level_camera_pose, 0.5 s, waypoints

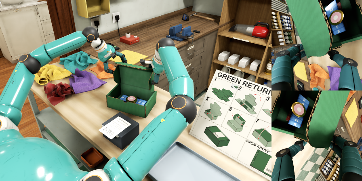R 73 524 920, -16 84 51, -3 -52 85, 51, tips 0 -35 146, 12 33 146, -12 33 147. L -96 521 1005, 49 84 22, -67 53 -51, 50, tips 0 35 146, 12 -33 147, -12 -33 146. Base. Camera 1555, -1 55 83, 100 2 0
R518631480484584551497448585051t500500500i500500500m500500500 L476630501549584522433553449050t500500500i500500500m500500500 B500500500

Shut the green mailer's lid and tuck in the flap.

R513634472493575566490434574050 L473633492556574537437567461050t500499500
